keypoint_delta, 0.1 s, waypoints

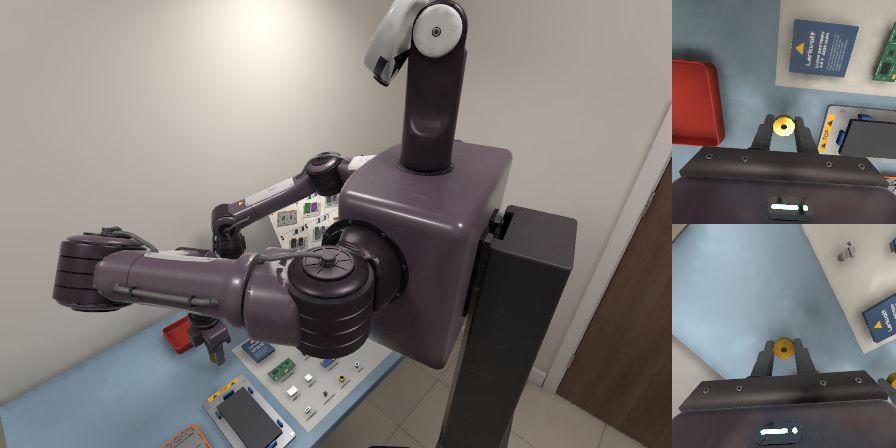R -285 738 785, 0 100 0, 27 0 -96, 27. L -308 735 598, 0 100 0, 72 0 -70, 29. Base. Camera 774, -1 51 86, 100 1 0

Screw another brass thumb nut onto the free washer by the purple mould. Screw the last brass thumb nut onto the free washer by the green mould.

R508455501496500492504500508 L504454500498501512502501490 B500500500
